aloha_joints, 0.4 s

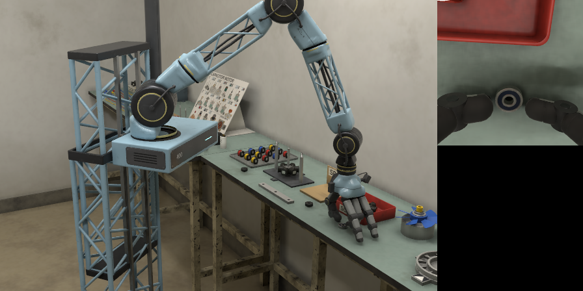R joints -24 48 -8 111 16 22 41, 643 181 15, 1 0 -100, 79 -62 1, 31, tips 0 -29 158, 30 111 167, 0 25 160, -30 112 166. Torso joints 561. Base. Camera 969 -1486 793, -40 87 -30, 91 42 -1
[-0.416, 0.839, -0.142, 1.933, 0.285, 0.378, 0.723, 0.20, 0.000, -0.029, 0.158, 0.030, 0.111, 0.167, 0.000, 0.025, 0.160, -0.030, 0.112, 0.166, 0.561, 0.000, 0.000, 0.000]

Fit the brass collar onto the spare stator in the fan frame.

[-0.446, 0.723, -0.171, 1.939, 0.237, 0.496, 0.707, 0.20, 0.000, -0.028, 0.158, 0.030, 0.123, 0.158, 0.000, 0.025, 0.160, -0.030, 0.123, 0.158, 0.561, 0.000, 0.000, 0.000]
